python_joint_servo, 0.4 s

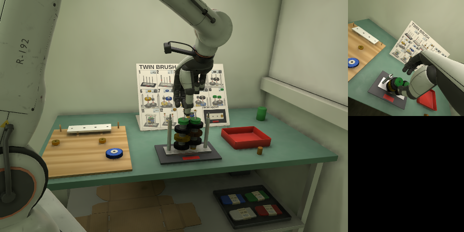R joints 0 13 101 25 60 -95, 627 127 187, 0 1 -100, 55 84 1, 54, tips 22 29 177, 34 104 178, 9 105 178, -14 57 94, -30 55 85. Torso joints 470. Base. Camera 8 -399 459, 69 63 -36, 69 -72 5
arm.servo_j([-0.001, 0.229, 1.756, 0.430, 1.050, -1.656])
arm.gripper.move(0.054)
arm.move_thumb(0.022, 0.029, 0.177)
arm.move_index(0.034, 0.104, 0.178)
arm.move_middle(0.009, 0.105, 0.178)
arm.move_ring(-0.014, 0.057, 0.094)
arm.move_little(-0.030, 0.055, 0.085)
torso.move(0.470)
base.move(0.000, 0.000, 0.000)

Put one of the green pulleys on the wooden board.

arm.servo_j([-0.003, 0.246, 1.779, 0.457, 1.012, -1.676])
arm.gripper.move(0.045)
arm.move_thumb(0.022, 0.034, 0.177)
arm.move_index(0.034, 0.100, 0.178)
arm.move_middle(0.009, 0.100, 0.178)
arm.move_little(-0.030, 0.056, 0.085)
